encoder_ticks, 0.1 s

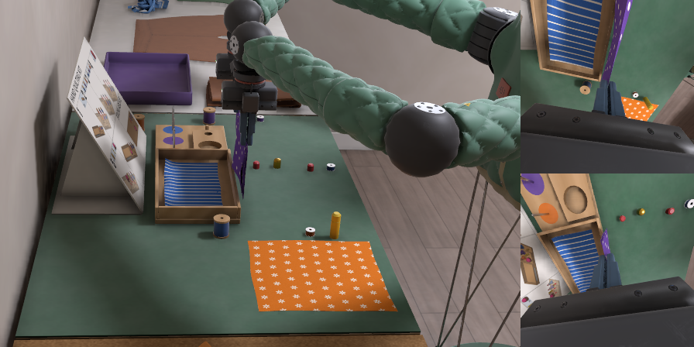R joints 102 48 -97 111 97 -89 -22, 731 -203 174, 0 -1 -100, -99 11 0, 2. L joints 96 27 -90 101 -85 91 -23, 753 -14 175, 0 0 -100, -99 11 0, 2. Torso joints 571. Camera 1134 1622 891, -22 -88 -43, -97 22 6
3209,2598,939,3308,3154,1039,1801,2,3142,2357,1022,3196,1082,3088,1790,2,571

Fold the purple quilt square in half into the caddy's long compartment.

3198,2591,936,3287,3144,1046,1788,0,3135,2350,1015,3174,1072,3079,1774,0,571
